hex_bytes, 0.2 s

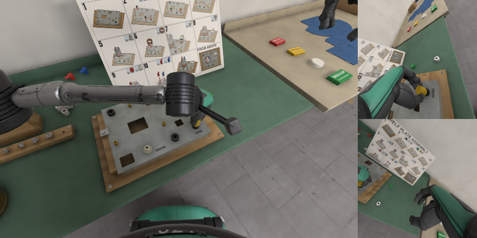R 311 132 309, 3 100 -1, -37 2 93, 36, tips 15 21 125, 24 72 125, 7 72 125, -10 40 66, -21 39 59. L 58 381 270, -8 100 6, -55 1 -83, 16, tips 15 -29 124, 24 -60 126, 6 -60 125, -10 -43 56, -22 -42 51. Base. Head -2 47. Camera 470, 0 82 57, 100 0 0

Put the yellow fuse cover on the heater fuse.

800800800800800800A0A8008008008008008008008008008008008008008008008027FF8188058D7801FD8800800800800800800800800800800800800800800800800800800800800
